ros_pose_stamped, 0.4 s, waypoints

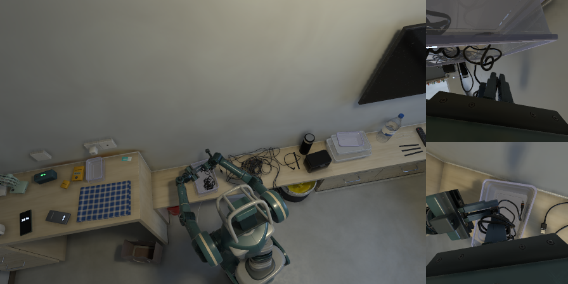R 598 -57 142, 32 35 -88, 22 -93 -29, 0. L 627 -42 124, 22 -93 -29, 92 10 38, 7. Base. Camera -240 236 1998, 46 -21 -86, -52 -85 -7
right_pose: {position: {x: 0.5981, y: -0.0571, z: 0.1421}, orientation: {x: -0.966, y: -0.084, z: -0.180, w: 0.163}}
right_gripper: {position: 0.0000}
left_pose: {position: {x: 0.6271, y: -0.0419, z: 0.1237}, orientation: {x: 0.615, y: 0.516, z: -0.268, w: 0.533}}
left_gripper: {position: 0.0066}
base: {forward: 0.0000, left: 0.0000, turn_left: 0.000}

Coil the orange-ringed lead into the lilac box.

right_pose: {position: {x: 0.5875, y: -0.0657, z: 0.1692}, orientation: {x: -0.966, y: -0.084, z: -0.180, w: 0.164}}
right_gripper: {position: 0.0001}
left_pose: {position: {x: 0.6272, y: -0.0421, z: 0.1238}, orientation: {x: 0.614, y: 0.516, z: -0.268, w: 0.533}}
left_gripper: {position: 0.0004}
